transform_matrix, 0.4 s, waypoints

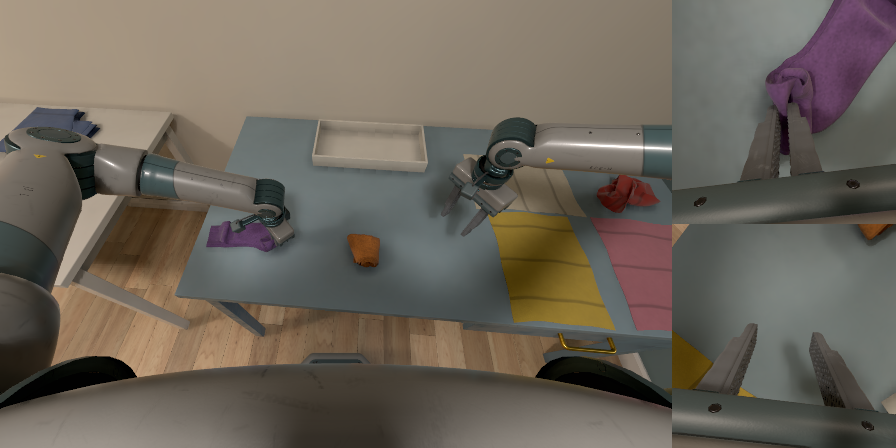R 503 -313 988, 1 0 -100, 84 55 1, 60. L 524 181 852, 14 12 -98, 75 63 19, 10. Base. Head 0 58. Camera 125 -1 1582, 53 0 -85, 0 -100 0
right matrix: -0.545 0.838 0.006 0.503 0.838 0.545 0.001 -0.313 -0.002 0.006 -1.000 0.988; gripper: 0.060
left matrix: -0.644 0.752 0.141 0.524 0.765 0.633 0.122 0.181 0.003 0.186 -0.982 0.852; gripper: 0.010
base: 0.000 0.000 0.000
head: 0.000 1.011

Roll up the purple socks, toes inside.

right matrix: -0.545 0.838 0.007 0.503 0.838 0.545 0.002 -0.313 -0.002 0.007 -1.000 0.988
left matrix: -0.740 0.673 0.006 0.530 0.673 0.740 -0.003 0.189 -0.007 0.002 -1.000 0.869; gripper: 0.006
head: 0.002 1.011
